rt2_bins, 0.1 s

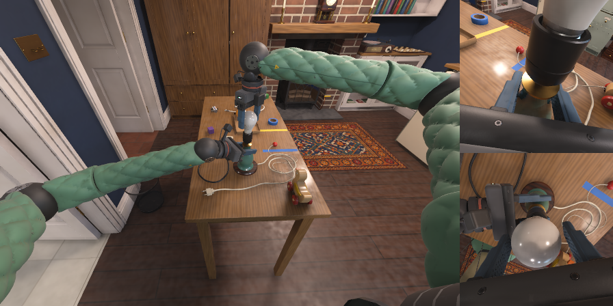R 698 -220 238, 0 1 -100, 53 -85 -1, 72. L 704 -237 103, 29 -89 -34, -95 -31 0, 40. Camera 147 -22 579, 74 -17 -65, -22 -97 0

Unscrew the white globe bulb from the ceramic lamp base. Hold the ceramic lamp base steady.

0 128 128 128 126 128 86 87 128 128 128 128 128 128 185
